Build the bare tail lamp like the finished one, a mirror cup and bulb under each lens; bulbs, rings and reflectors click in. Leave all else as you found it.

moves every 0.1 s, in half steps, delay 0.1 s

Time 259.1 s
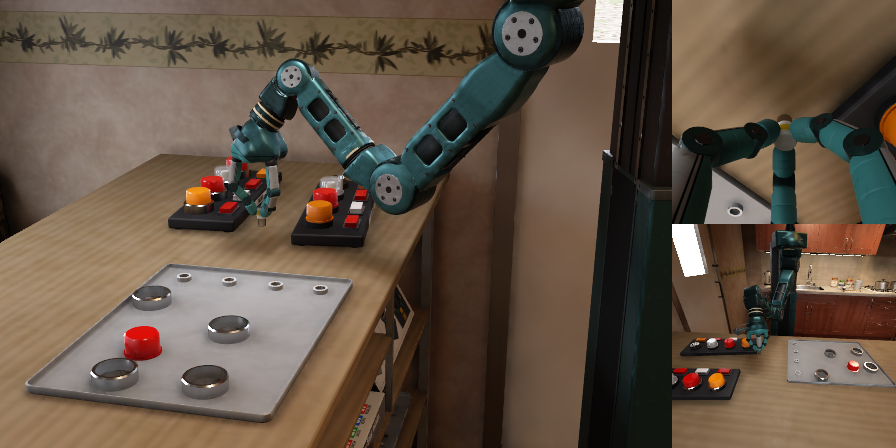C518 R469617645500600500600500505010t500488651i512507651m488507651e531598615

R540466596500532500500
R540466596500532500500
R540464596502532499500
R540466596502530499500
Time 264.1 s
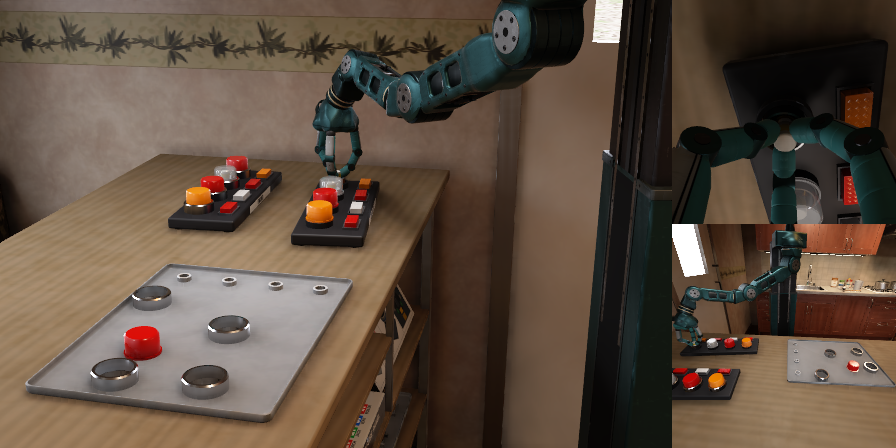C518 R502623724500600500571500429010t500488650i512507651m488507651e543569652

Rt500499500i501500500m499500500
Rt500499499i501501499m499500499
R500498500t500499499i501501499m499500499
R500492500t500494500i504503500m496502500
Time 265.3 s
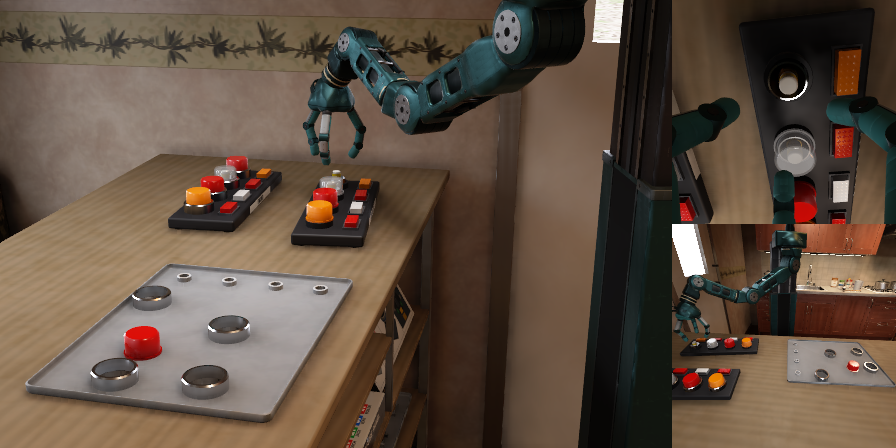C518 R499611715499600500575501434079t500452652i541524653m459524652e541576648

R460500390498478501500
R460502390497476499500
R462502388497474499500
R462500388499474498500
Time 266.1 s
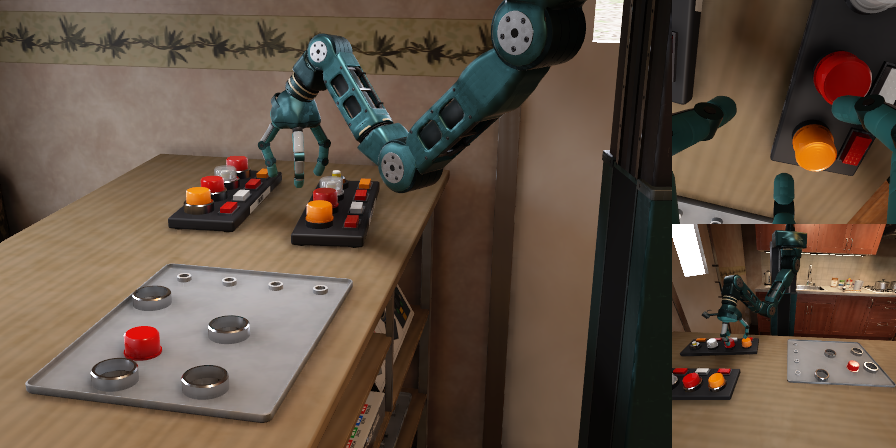C518 R482610668500600500594500465083t500451652i543525652m457525652e534594625

R461500391499470498500
R461502391499470498500
R460506390498468501500
R463506390498468501500
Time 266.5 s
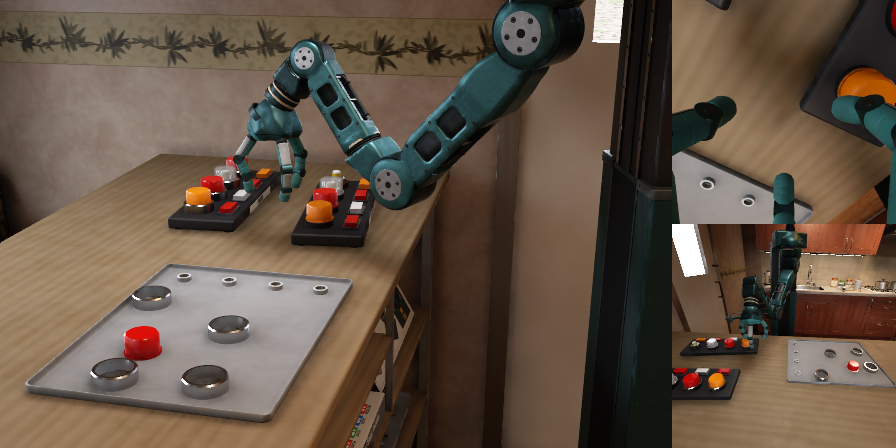C518 R474610645500600501599500486083t500451652i543525652m457525652e530598614

R463506390498468501500
R462506393500466500500
R461506391499466498500
R463506390497468499500
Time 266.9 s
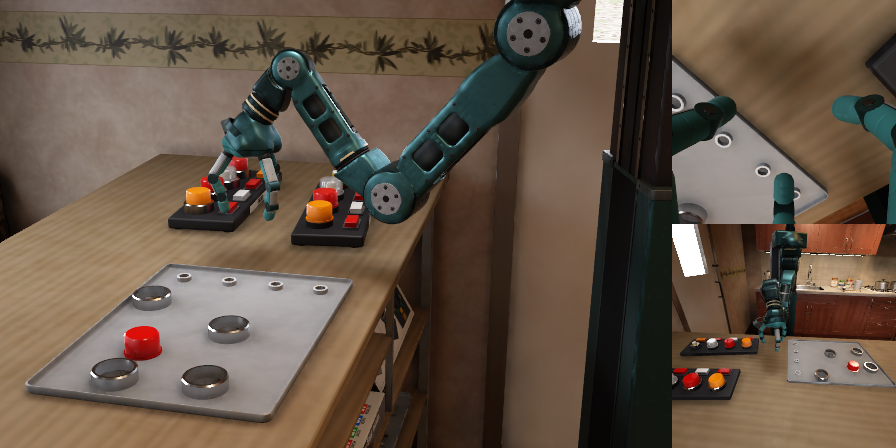C518 R466611621500600501599500510083t500451652i543525652m457525652e527600604

R463504390498468501500
R462504393498468501500
R461504391500468500500
R461506391500470500500
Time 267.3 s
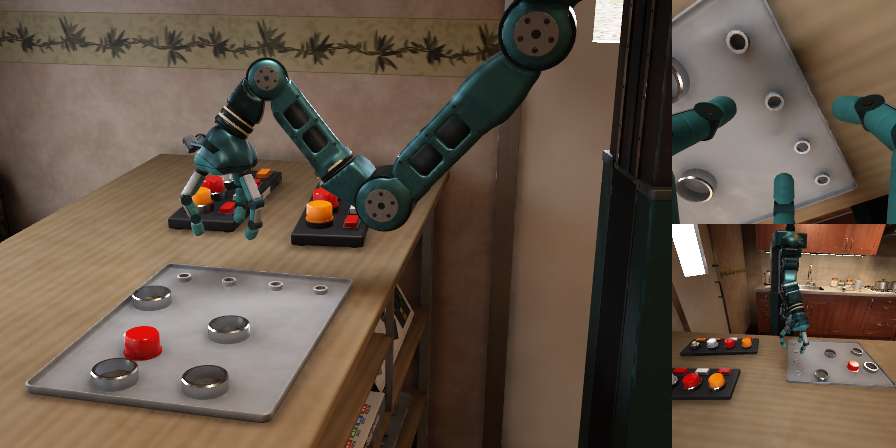C518 R459612598500600500594500534083t500451652i543525652m457525652e523599594

R462506393498470501500
R464506392498470501500
R464506392498472501500
R463504390498474501500
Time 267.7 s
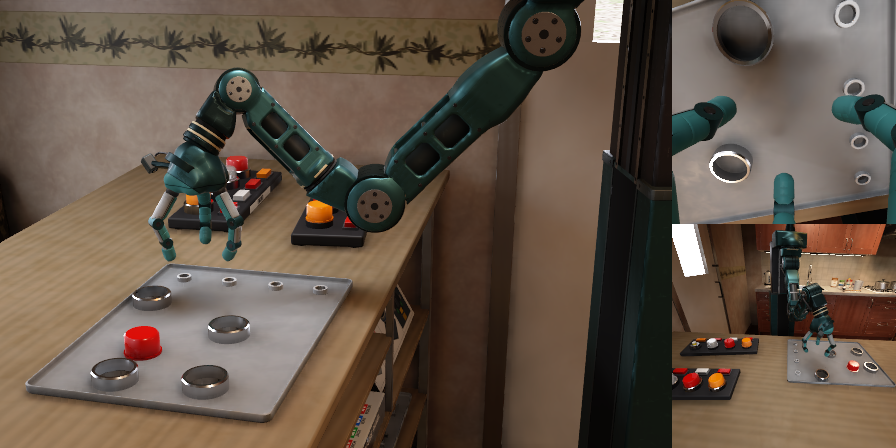C518 R451614575500600500584500554083t500451652i543525652m457525652e518596583

R461504391498474501500
R461506391499474503500
R464510395499476503500
R470518407500480500500
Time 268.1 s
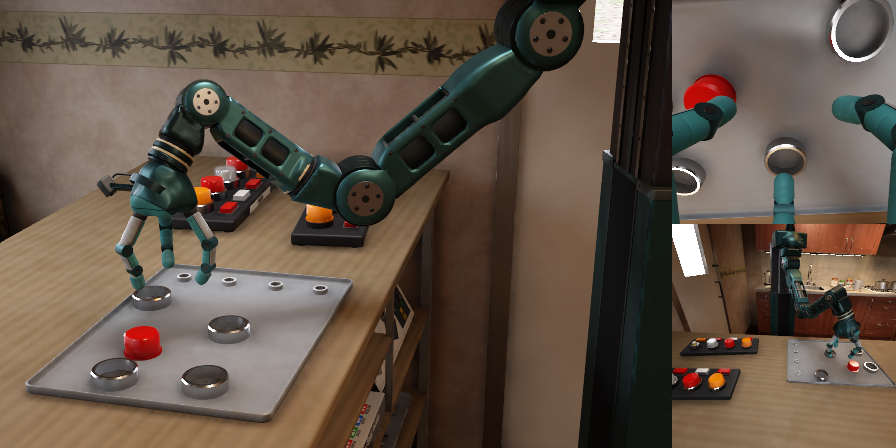C518 R442615552500600500572500569083t500451652i543525652m457525652e512589572

R475526426500484500500
R483528456498490501500
R491524479
R498514494
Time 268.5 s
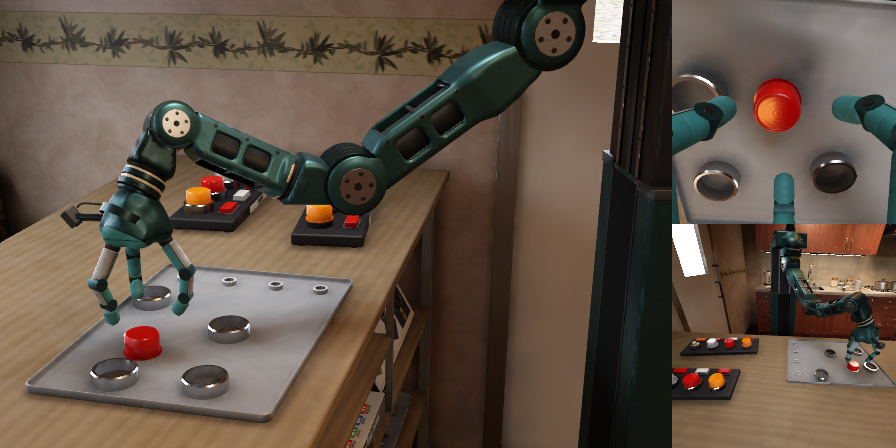C518 R437620536501600500563499578083t500451652i543525652m457525652e508583565

R500506500
hold
hold
R500512500t500503500i498499500m502499500
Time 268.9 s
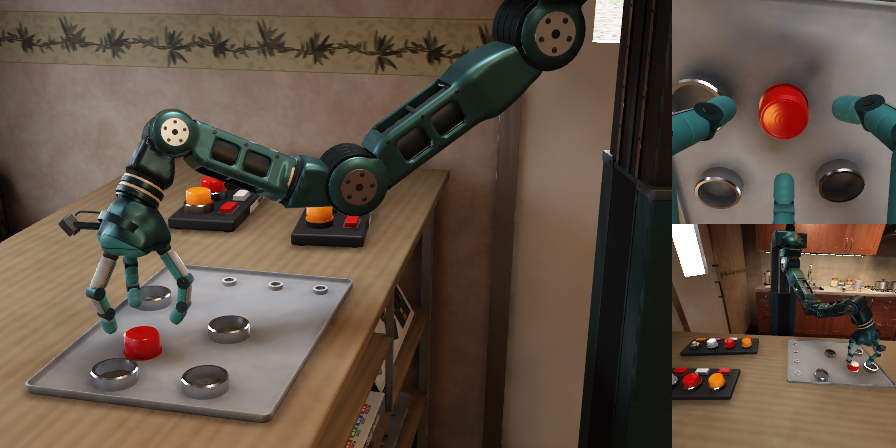C518 R437622535500600500563500578083t500451652i543525652m457525652e509583565

R498526501t500505500i496498500m504498500
R498534501t500505500
R498532501t500505500i496498500m504498500
R500528500t500505500i496498500m504498500
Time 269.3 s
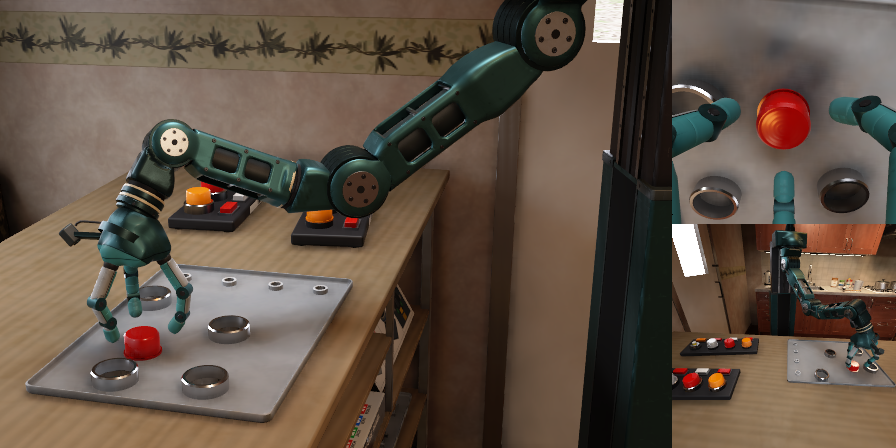C518 R436626535500600500563500578076t500455652i540523652m460523652e509584565

R500520500t500505500i496498500m504498500
R502512499t500505500i496498500m504497500
R500506500t500505500i496498500m504497500
Rt500505500i496498500m504497500
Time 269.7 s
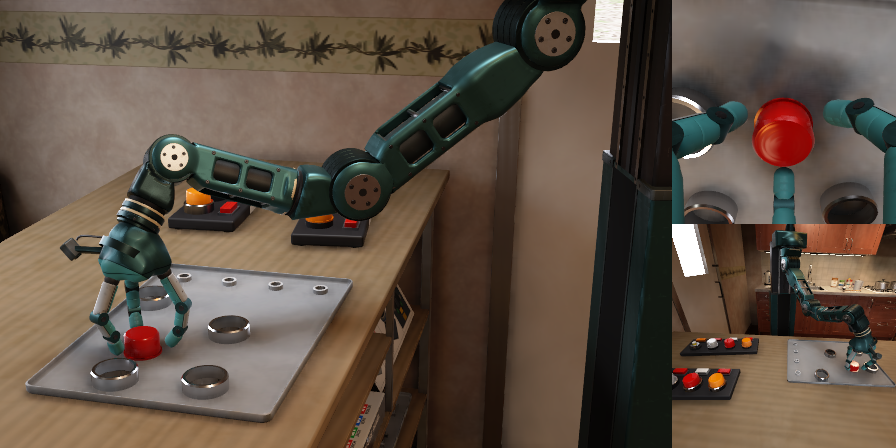C518 R436631535500600500563500578066t500460652i536521652m464521653e510585565

Rt500505500i496498500m504497500
Rt500505500i496498500m504497500
Rt500505500i496498500m504497500
Rt500505500i496498500m504497500
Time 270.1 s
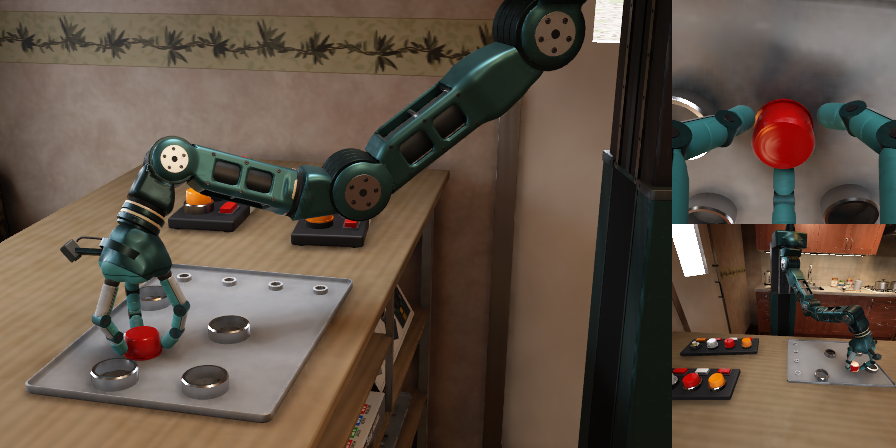C518 R436631535500600500563500578054t500467652i532519652m469518652e510586565

Rt500505500i496498500m504497500
Rt500505500i496498500m504497500
R500498500t500499500i496498500m500500499
R500488500t500499500i496498500
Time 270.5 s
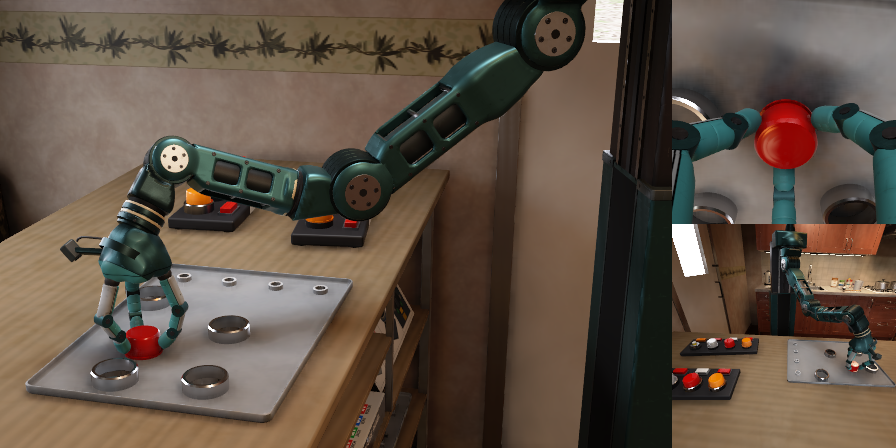C518 R436631535500600500563500578045t500472653i528516652m472516653e510586565

R501476502t500505498i496497498m506496498
R506466516500502500500t500510497i491495496m512493496
R512460533500506500500t500514495i487492494m516491494
R522464558500510500500t500512496
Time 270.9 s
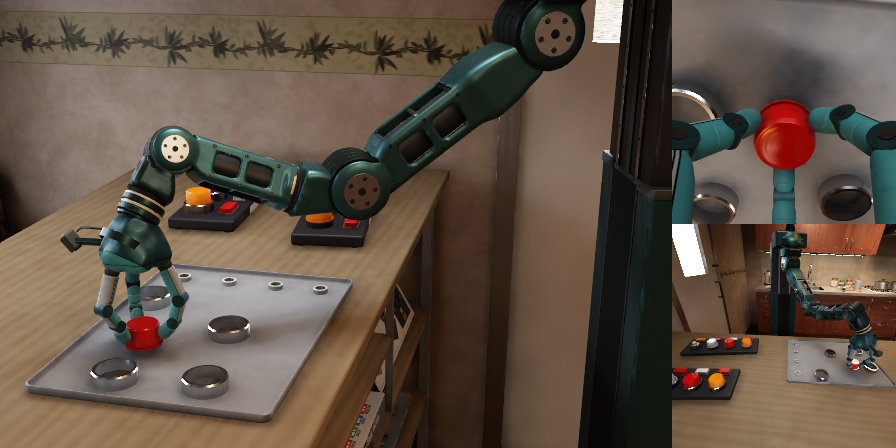C518 R437626536500600500563500577043t500472652i526515652m473516652e510585565

R528470578500514500500
R531478594500520500500
R534484602501522497500
R536486605501524497500
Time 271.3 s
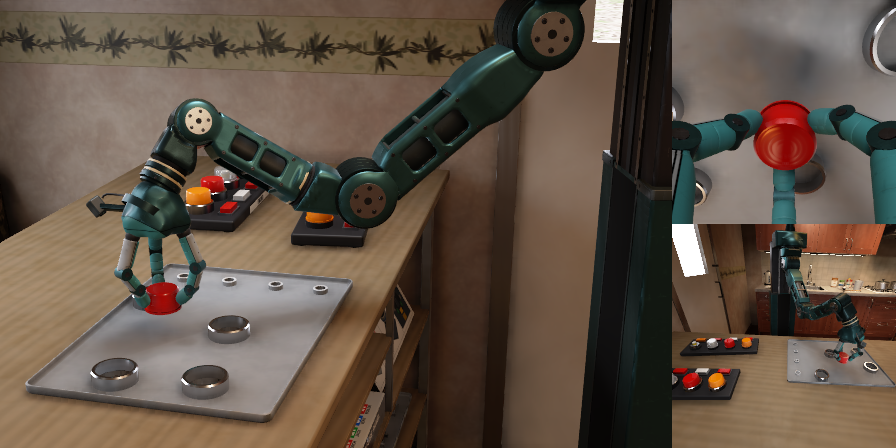C518 R442620551499600499571501570042t500473652i526515652m473516652e514591573

R536486605502524499500
R538488607500526500500
R536488605499526498500
R536488605501526497500
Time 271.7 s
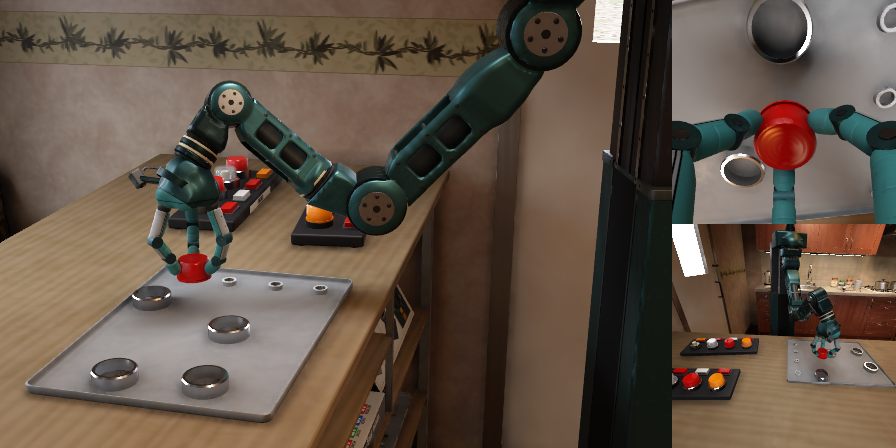C518 R450617574499600499583501556042t500473652i525515652m473516652e519597583

R536486605502526499500
R536488605502528499500
R536486605502530499500
R536486605502530499500
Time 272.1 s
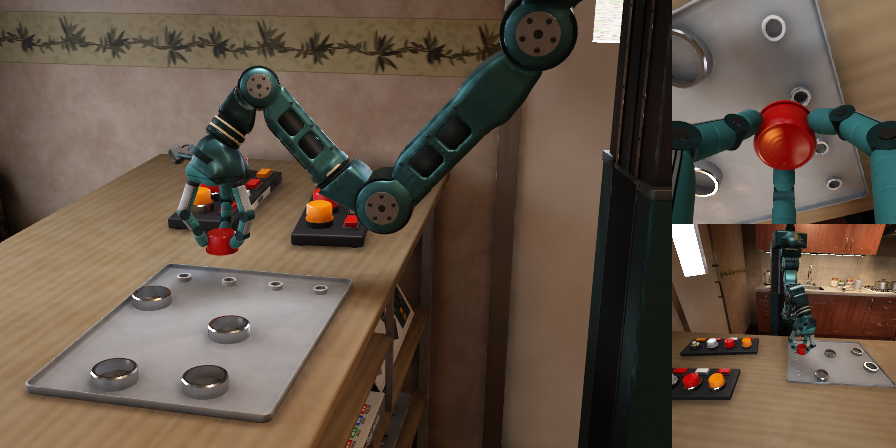C518 R458614596499600499592501539042t500473652i525515652m473516652e523600593

R536486605500530500500
R536488605499530498500
R536486605500530500500
R536486605502530499500
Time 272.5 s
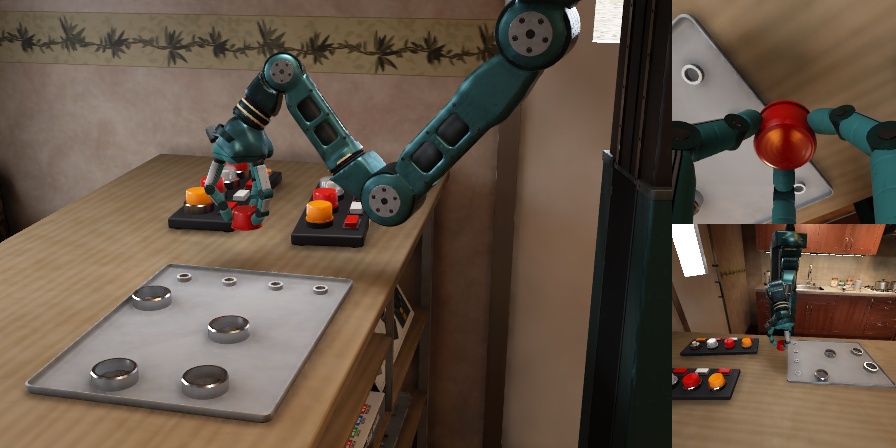C518 R465611619499600499598501518042t500473652i525515652m473516652e527600604

R536486605502528499500
R536486605502528499500i488494496m516492495
R536488605500528500500i488494496m516492495
R536490605500528500500i488494496m516492495
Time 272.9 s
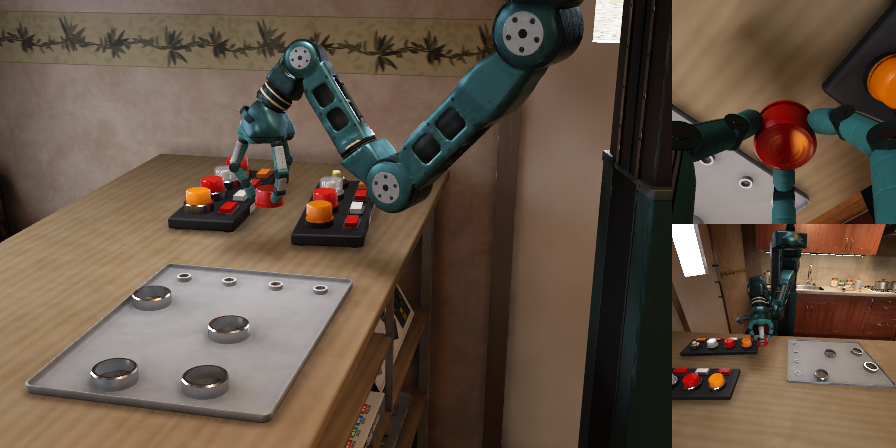C518 R473609641499600499600500496042t500473652i526515652m473516652e530598614

R536494605500528500500i488494496m516492494
R536496605502528499500i488494496m516492494
R536498605502526499500i488494496m516492494
R536498605503526501500i487494496m516492494
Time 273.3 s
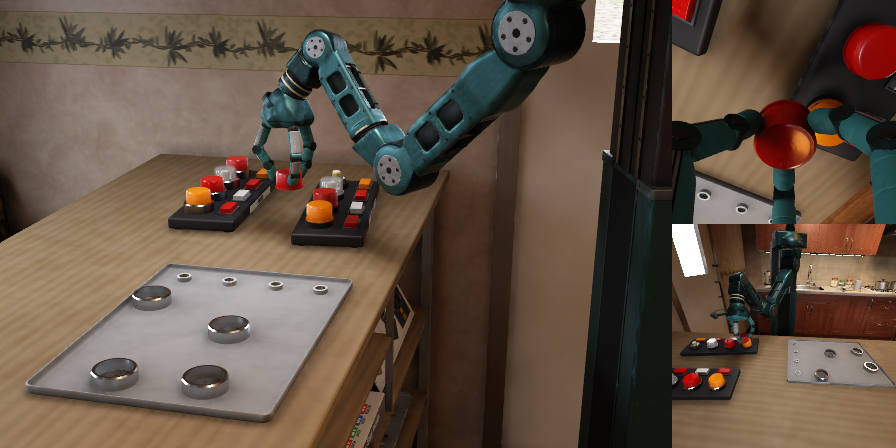C518 R481607664499600498597500476042t500473652i526515652m473515652e533593625

R536500605501524502500i488494496m516492494
R538500604500522500500i488494496m516493494
R536500605500522500500i488494496m516493494
R536500605503522501500i488494496m516493494
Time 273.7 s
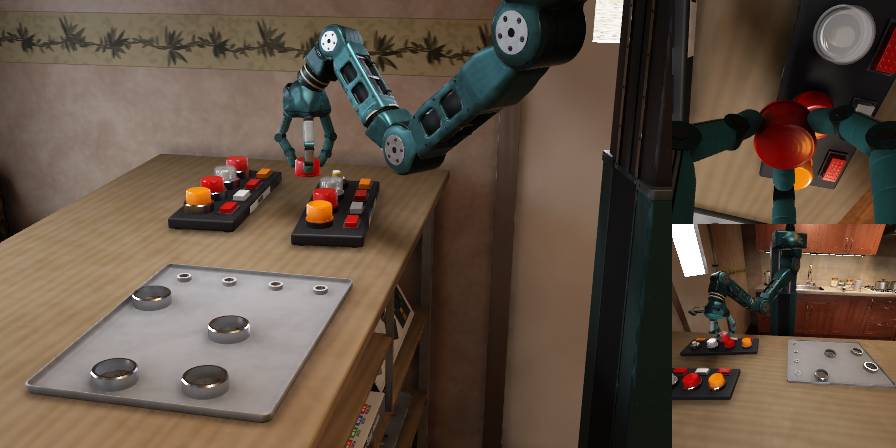C518 R489607686499600498591500459042t500473652i526515652m473515652e537587636

R536500605503522501500i488494496m516493494
R536502605503520501500i487494495m516493493
R537506603501518502500i487494495m517493493
R531520587501516502500i487494496m516493494
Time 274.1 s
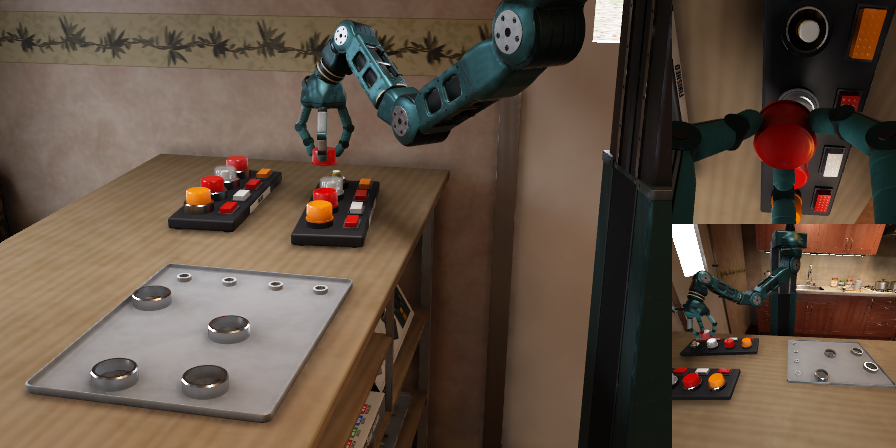C518 R497608709499600499584500445042t500473652i526515652m473515652e541577647

R523532567503512501500i488494495m516493494
R512534540502506499500i488494495m516493494
R505526518502504499500i487494495m516493494
R499514506i488494496m517493494
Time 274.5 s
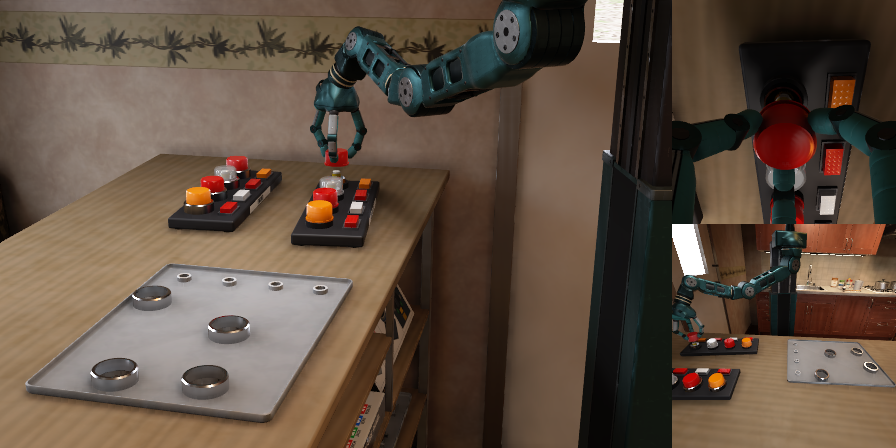C518 R502613724499600498578500438042t500472652i526515652m473515652e543566654

Ri488494496m517493494
R499500498i488494496m517493494
Ri487494496m517493494
Ri487494496m517493494
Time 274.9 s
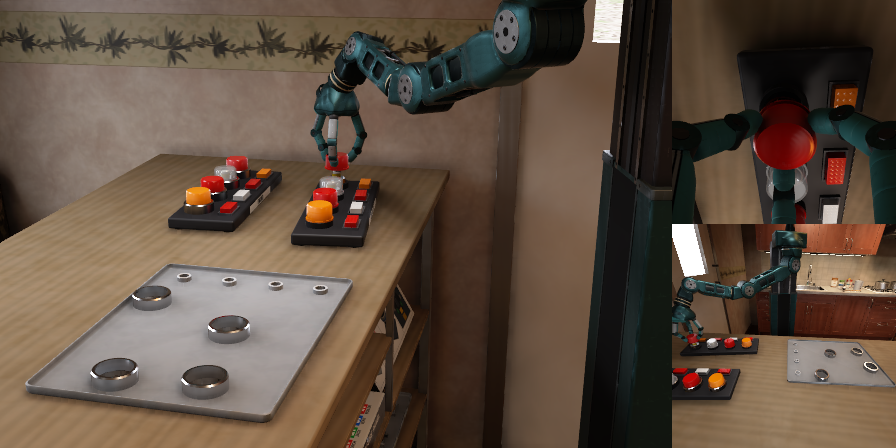C518 R502615724499600499578500437042t500472652i526515652m473515652e543566654

R499502498503500501500i487494496m517493494
R499512496512498507500i487494495m517493494
R503524491522498512500i487494495m517493494
R505526489522500512500i487494495m517493494
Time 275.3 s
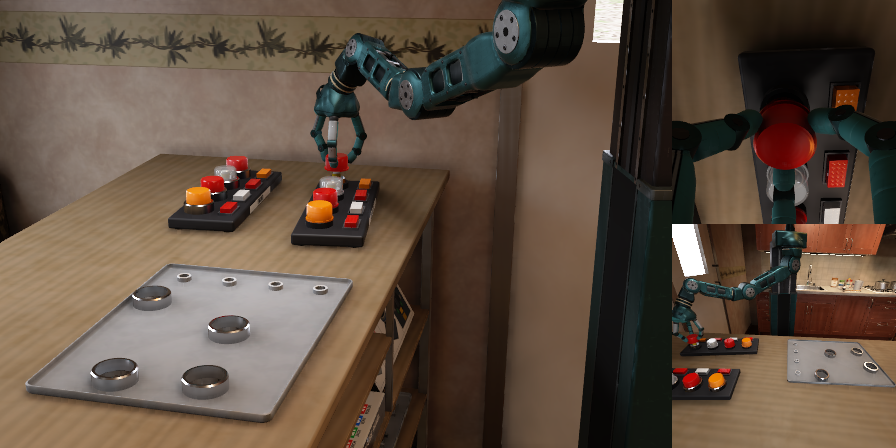C518 R502616724497600503578504438042t500472652i526515652m473515652e544570652

R503522493514500507500i488494495m517493493
R498514501i488494495m517494493
R497508507i488494495m517494493
R496504508494500499500i488494496m517494494
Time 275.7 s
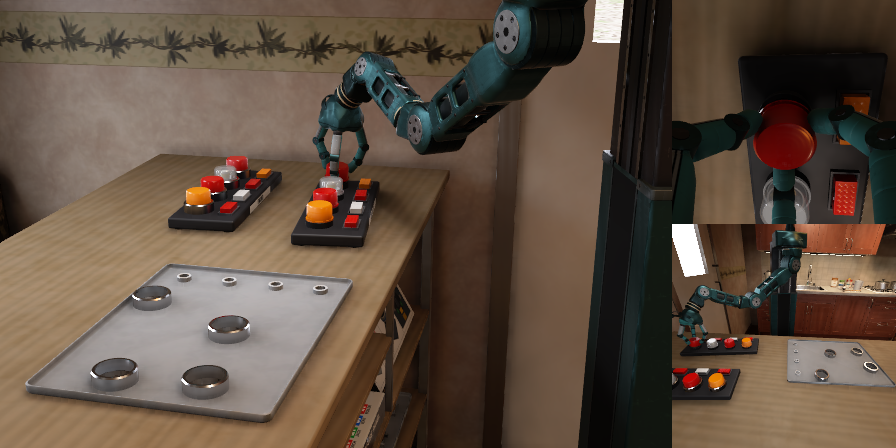C518 R502621723491599514578515439042t500472652i526515652m473515652e547582646

R498506504489500495500i488494496m517494494
R498506504486500493500i488494496m517494494
R498504504484500491500i487494495m517494494
R499504503486500493500i487494495m517494494
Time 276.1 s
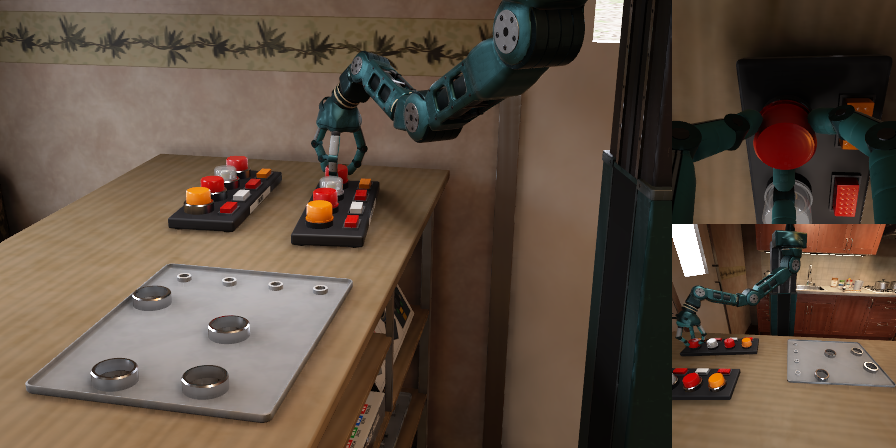C518 R502622724494600507578509438042t500472652i526515652m473515652e546576650

R501504502489500495500i487494495m517494494
Ri488494496m517494494
Ri488494496m517494494
Ri488494496m517494494
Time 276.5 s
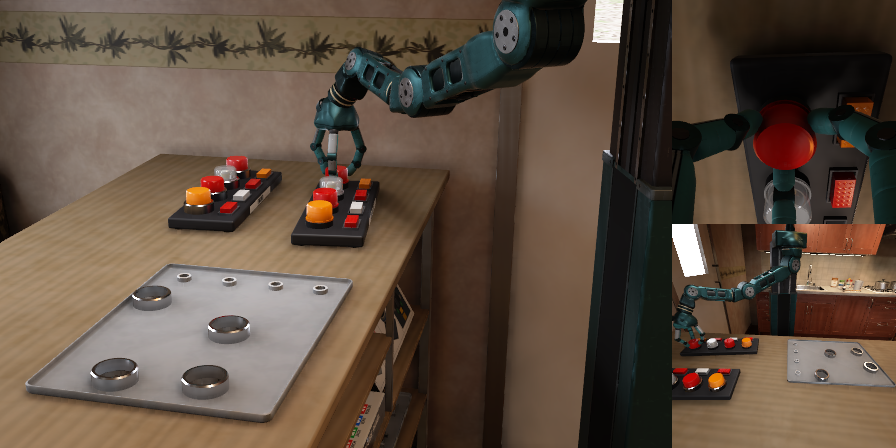C518 R502622725498600499578501438042t500472652i525515652m473515652e544567654

Ri488494496m517494494
Rt500509497i491496497m513495496
Rt500503499i497499499m505498499
R500500500t500499500i501500500m499500500
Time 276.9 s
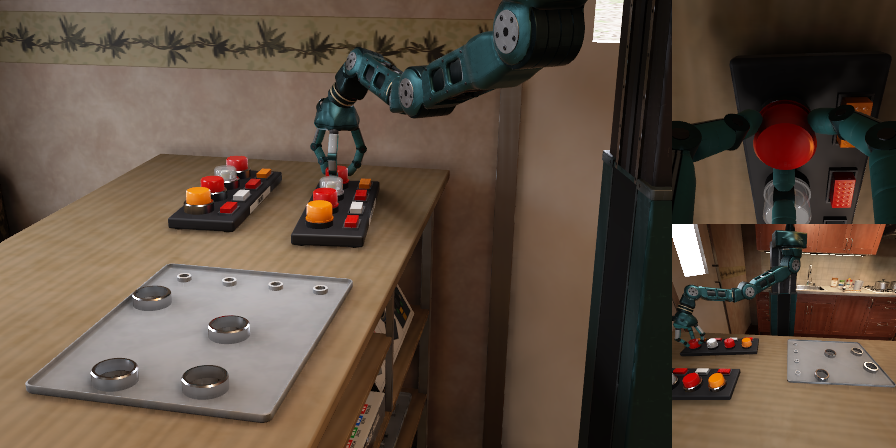C518 R502622725498600500578501438042t500472652i526515652m473516652e544567654

Rt500499500i501501500
Rt500498500i501501500m499501500
R500498500t500498500i502501500m498501500
R500496500t500493500i504503500m496503500
R500492500t500494500
R500486500m498501500
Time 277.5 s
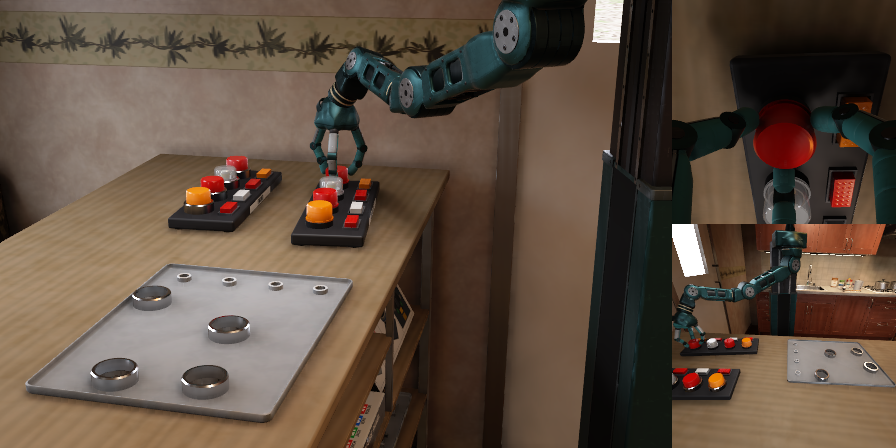C518 R502622725498600500578501438050t500468653i529517652m470517652e544567654

R500474500
R500468500
R499478498
hold
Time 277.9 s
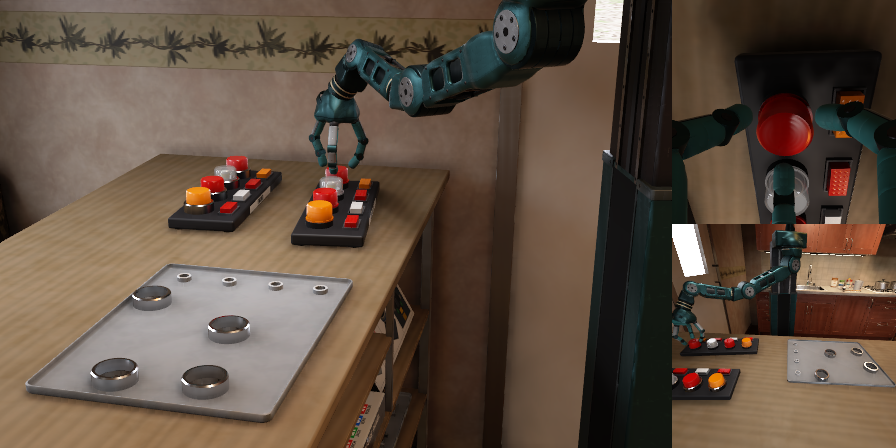C518 R502618725498600500578501438057t500464653i531518652m468519653e544567654

hold
R500500500
R500498500t500497500i503501500m498501500
R497484492499498498500t500491500i507504500m493504500
R491472479500496500500t500486500i512507500m489507500
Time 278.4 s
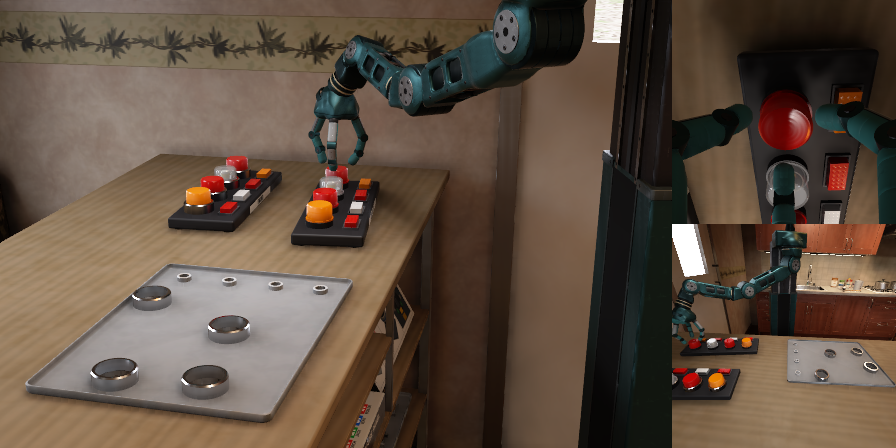C518 R502617724498600500578501438057t500463653i532518652m468519653e544567654

R478468457500490500500t500484500i514508500m486508500
R466476431500484500500
R457484413499480498500
R454494401499476498500i503502500
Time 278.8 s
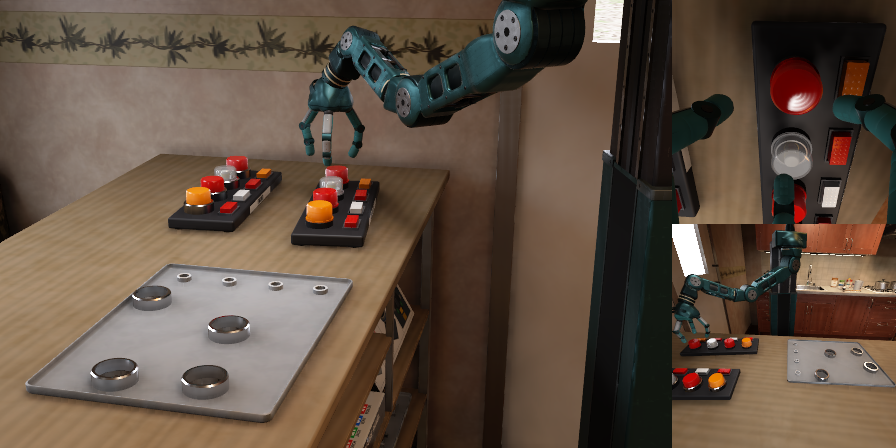C518 R498611716498600500582501443089t500446653i545526653m455526653e542573650

R452498400500474500500
R452500400498474501500
R450500399497472499500
R450500399499472498500
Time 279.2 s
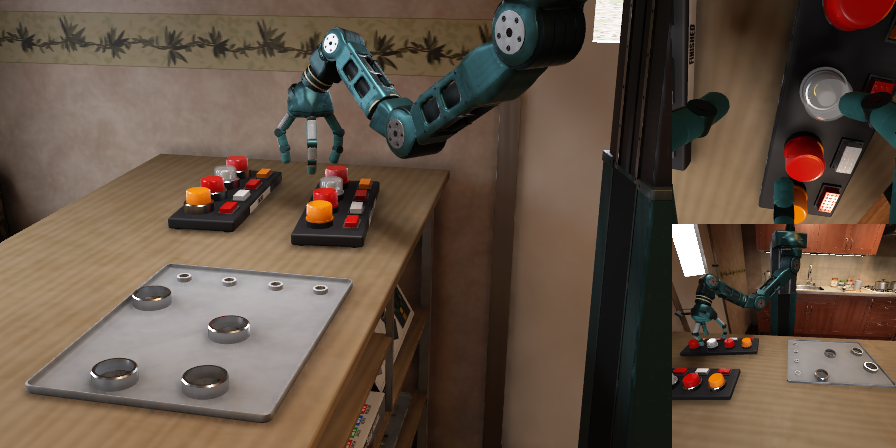C518 R488610695498600500591501459094t500445653i548528653m452527653e537583640

R451500398499472498500
R451500398499472498500
R452500400498470501500
R451500401498470501500
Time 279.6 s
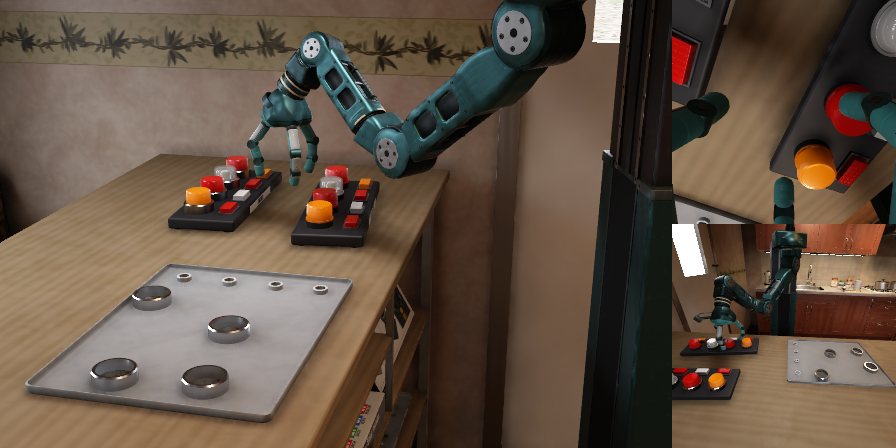C518 R477610673500600500598500479094t500445653i548528653m452528653e532589630

R451502401500470500500
R451506398499468498500
R451508398499468498500
R451506401500468500500
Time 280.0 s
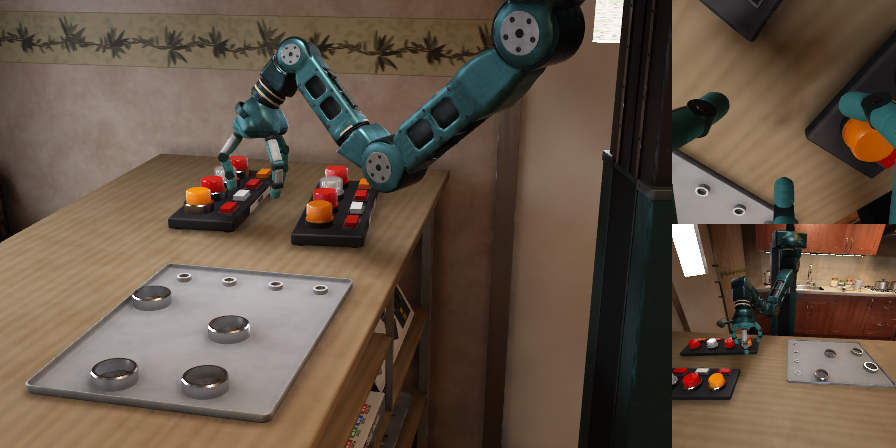C518 R467610652500600500600500502094t500445653i548528653m452528653e527592620

R451506401498468501500
R452508400498470501500
R452508400498470501500
R452506400500468500500
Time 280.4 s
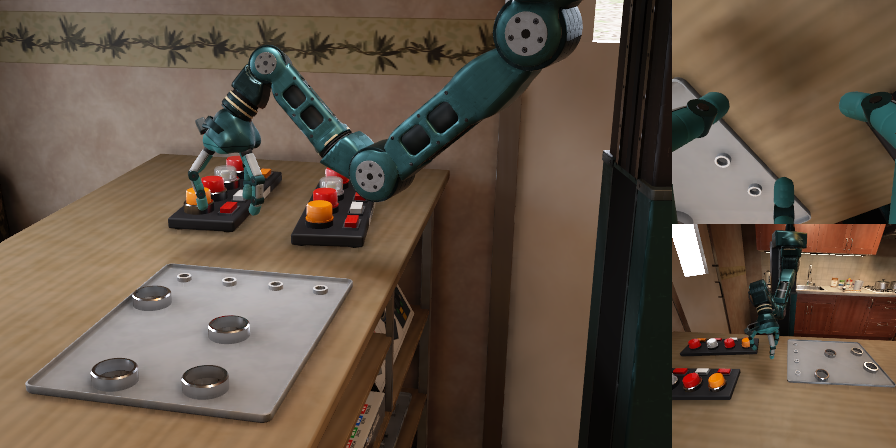C518 R457612631500600500597500525094t500445653i548528653m452528653e521593610

R451506401500468500500
R450506399500470500500
R452508400498470501500
R452508400498470501500
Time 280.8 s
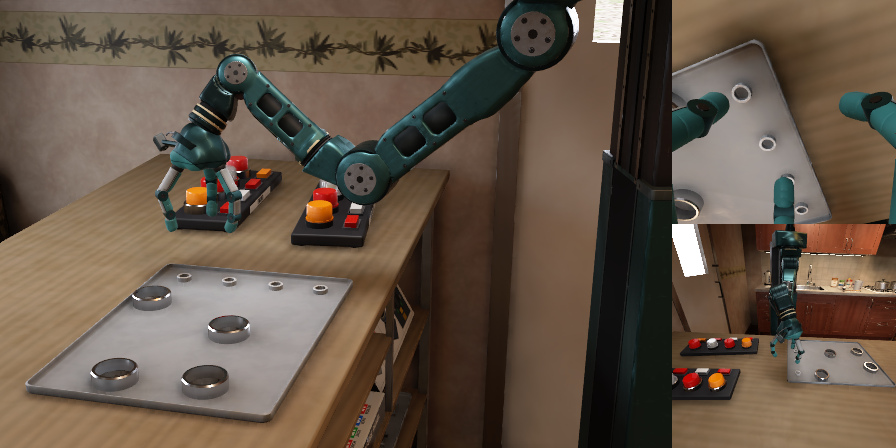C518 R446614609501600500589499546094t500445653i548528653m452528653e515591601

R451508401499472503500
R452512402501474502500
R460520414500476500500
R469526432498482501500
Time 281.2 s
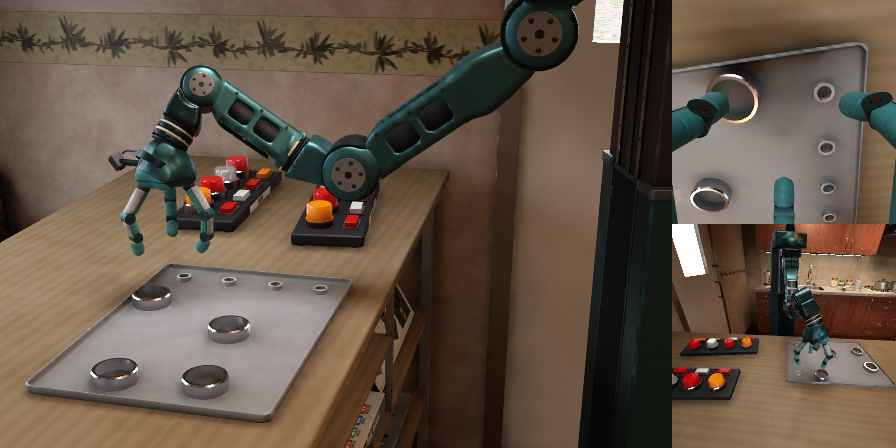C518 R436616588500600500577500564094t500445653i548528653m452528653e509586591

R481528460498490501500
R491524482499494503500
R498514494
hold
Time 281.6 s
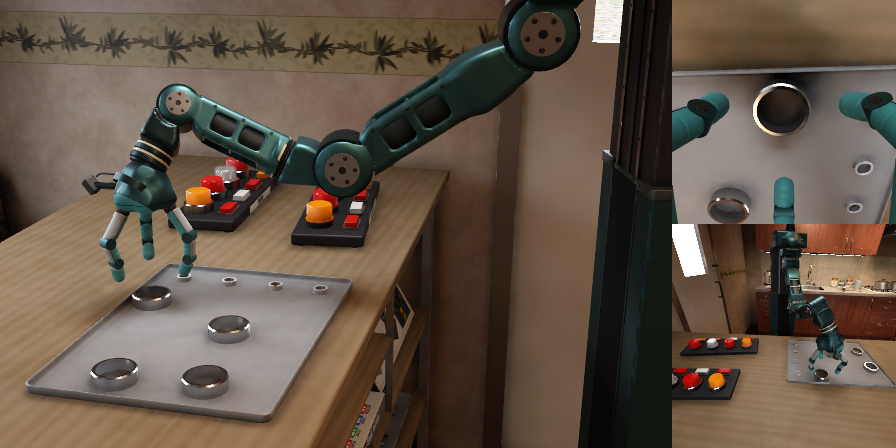C518 R431621578500600500571500571094t500445653i548528653m452528653e507583586

hold
R497514499t500503500i498499500m502499500
R496528501t500505500i496498500m504498500
R498534501
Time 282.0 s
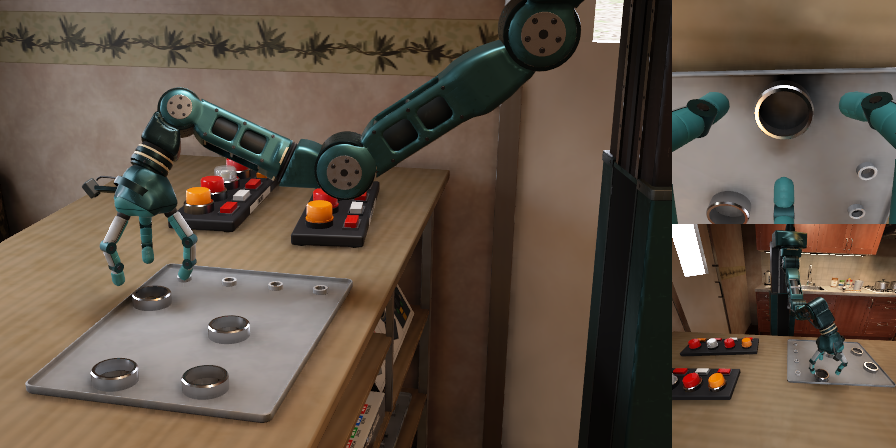C518 R431623578499600500570501571093t500445653i548528653m452527653e507584586

R498534501t500505500i496498500m504498500
R500530500t500505500i496498500m504498500
R502522499t500505500i496498500m504498500
R500512500t500505500i496497500m504497500
